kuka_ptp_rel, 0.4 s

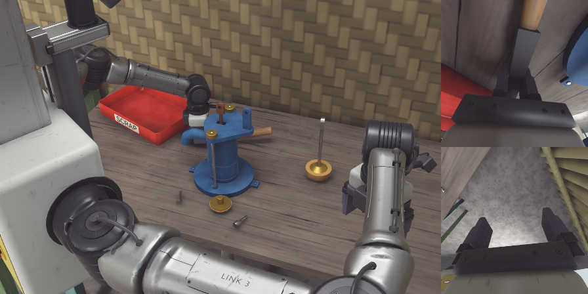R joints 103 71 -93 109 97 -97 39, 460 -401 357, 0 0 -100, 0 -100 0, 94. L joints 71 41 -100 62 87 -64 -15, 605 365 32, 0 0 -100, -63 -78 0, 22. Torso joints 315. Base. Camera -156 -812 1083, 46 64 -62, 80 -60 -4

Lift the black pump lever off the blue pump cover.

R: PTP_REL {A1 0.02, A2 0.06, A3 0.00, A4 0.02, A5 0.00, A6 -0.05, A7 -0.04}
L: PTP_REL {A1 -1.17, A2 -1.06, A3 0.20, A4 -1.90, A5 -0.03, A6 0.61, A7 -0.70}
L: GRIP(12.3)
